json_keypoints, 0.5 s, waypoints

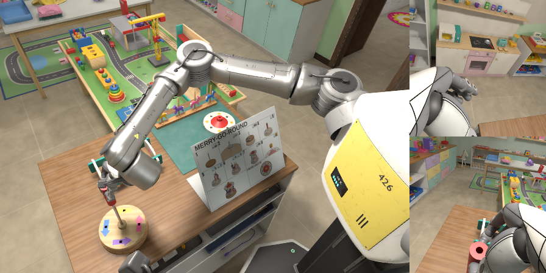R 744 -207 294, 42 13 -90, 30 -95 1, 10, tips 17 32 122, 18 69 123, 7 49 67, -11 47 60. L 658 139 558, 13 -73 -67, -86 -42 30, 104, tips 9 10 133, 25 -112 135, 7 -113 135, -11 -113 131. Base. Camera 540 265 1009, -13 -67 -73, -99 16 3
{"right": {"points": [693.8, -221.7, 401.2, 739.9, -192.2, 293.4, 749.0, -221.2, 293.6], "thumb": [16.7, 32.5, 122.3], "index": [18.0, 69.4, 123.1], "middle": [7.1, 48.8, 67.4], "ring": [-10.7, 46.8, 60.3]}, "left": {"points": [643.0, 226.6, 639.0, 605.1, 112.8, 576.9, 711.0, 164.9, 540.0], "thumb": [8.8, 9.9, 133.1], "index": [24.9, -112.5, 134.8], "middle": [6.5, -112.6, 135.3], "ring": [-11.4, -113.2, 131.3]}, "base": [0.0, 0.0, 0.000]}

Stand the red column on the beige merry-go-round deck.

{"right": {"points": [692.3, -219.1, 389.0, 740.3, -195.9, 281.1, 746.2, -215.0, 281.4], "thumb": [15.7, 41.5, 119.0], "index": [20.0, 61.3, 119.8], "middle": [7.1, 47.9, 68.1], "ring": [-10.7, 46.9, 60.3]}, "left": {"points": [643.1, 226.7, 638.9, 605.2, 113.0, 576.8, 711.2, 165.0, 540.0]}, "base": [-0.1, 0.0, 0.000]}
